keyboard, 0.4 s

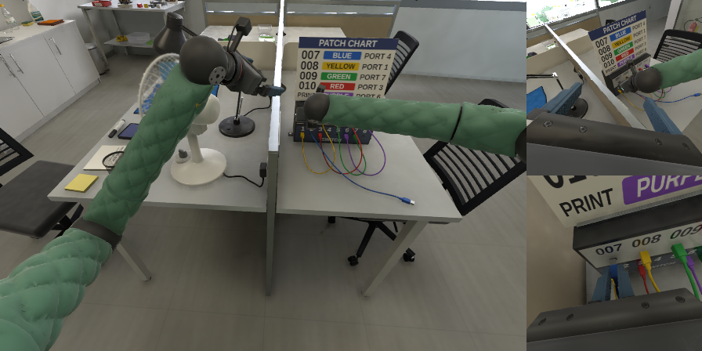R 174 496 826, 5 66 75, 100 0 -7, 13. L 0 247 628, 53 42 74, 65 36 -67, 110. Base. Camera 622, 0 69 72, 100 0 0

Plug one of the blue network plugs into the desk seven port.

R> w4 x13
